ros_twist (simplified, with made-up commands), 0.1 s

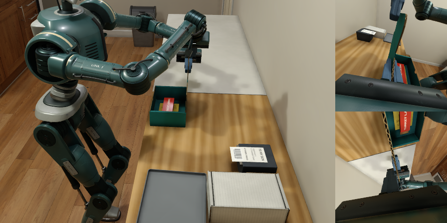R 505 64 1130, -5 58 -82, -100 -8 1, 0. L 481 119 1029, 8 -96 -26, -100 -9 2, 3. Base. Camera 607 -1213 1673, -13 83 -54, 99 16 0

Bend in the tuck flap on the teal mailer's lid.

right_twist: {linear: {x: -0.109, y: -0.009, z: -0.011}, angular: {x: 0.00, y: 0.00, z: 0.00}}
right_gripper: {position: 0.000}
left_twist: {linear: {x: 0.000, y: 0.000, z: 0.000}, angular: {x: 0.00, y: 0.00, z: 0.00}}
left_gripper: {position: 0.006}
cmd_vel: {linear: {x: 0.000, y: 0.000}, angular: {z: 0.00}}
